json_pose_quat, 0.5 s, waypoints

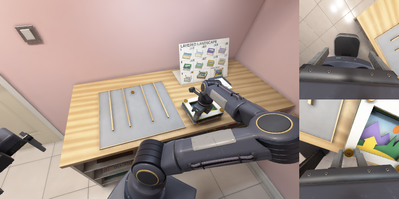R -56 -579 74, 1 0 -100, -39 -92 -1, 33. L 376 -12 292, 0 0 -100, 0 -100 0, 110. Base. Head -64 48. Camera 4 -73 692, 29 -61 -74, -90 -43 0
{"right": {"position": [-0.056, -0.579, 0.074], "rotation": [0.002, -0.980, 0.197, -0.004], "gripper": 0.033}, "left": {"position": [0.376, -0.012, 0.292], "rotation": [0.001, -1.000, 0.000, 0.001], "gripper": 0.110}, "base": [0.000, 0.000, 0.000], "head": [-1.126, 0.833]}

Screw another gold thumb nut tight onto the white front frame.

{"right": {"position": [-0.056, -0.579, 0.073], "rotation": [0.002, -0.939, -0.343, -0.003]}, "left": {"rotation": [0.001, -1.000, 0.000, 0.000]}, "head": [-1.123, 0.834]}
